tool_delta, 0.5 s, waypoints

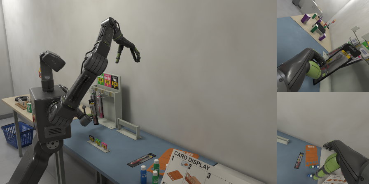R -66 211 1483, 0 100 0, 89 0 45, 96, tips 15 -12 123, 21 106 124, 4 106 125, -13 107 122, -28 104 102. L -383 735 2044, 53 13 84, 84 -22 -49, 16, tips 15 -28 124, 21 -59 126, 4 -59 125, -13 -55 122, -28 -55 110. Base. Camera 863, 0 26 97, 100 1 0

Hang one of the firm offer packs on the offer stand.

R500500500500500500500 L519497512472510531485t500495499i500503499m500501500r500501500l500500500 B500500500
